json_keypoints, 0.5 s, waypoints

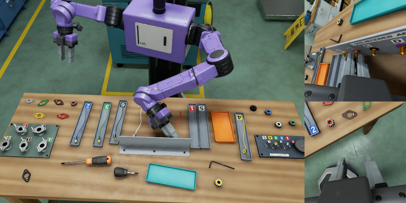R 419 -330 153, 37 0 -93, 0 -100 0, 38. L 590 255 40, 43 78 -45, 18 -56 -81, 8. Base. Camera 1128 357 950, -59 -22 -78, -34 94 0
{"right": {"points": [374.7, -330.0, 264.0, 419.3, -301.3, 152.5, 419.2, -359.2, 152.6]}, "left": {"points": [538.4, 160.9, 94.6, 592.1, 246.9, 29.0, 587.2, 262.5, 51.2]}, "base": [0.0, 0.0, 0.000]}

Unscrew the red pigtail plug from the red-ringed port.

{"right": {"points": [374.1, -329.7, 264.1, 418.9, -301.2, 152.6, 418.8, -359.1, 152.8]}, "left": {"points": [514.5, 237.5, 134.1, 592.4, 245.7, 42.6, 586.3, 264.7, 41.3]}}
